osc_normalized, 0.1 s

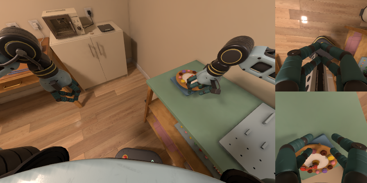R 447 -255 88, 12 0 -99, 4 100 1, 37, tips 19 -24 131, 19 30 132, -19 29 132, -19 -29 131. L 323 315 122, 0 -1 -100, 64 -77 1, 0, tips 18 5 130, 19 -8 131, -19 -6 131, -19 7 131. Base. Camera 127 8 454, 60 6 -80, 11 -99 0

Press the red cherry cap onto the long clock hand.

[-0.064, -0.164, -0.001, 0.006, -0.003, -0.081, 0.54, 0.000, 0.016, 0.000, 0.000, 0.000, 0.000, 0.000, 0.000, 0.000, 0.000, 0.000, 0.000, 0.000, 0.000, 0.000, 0.000, 0.000, 0.000, 1.00, 0.000, 0.000, 0.000, 0.000, 0.000, 0.000, 0.000, 0.000, 0.000, 0.000, 0.000, 0.000, 0.000, 0.000, 0.000]
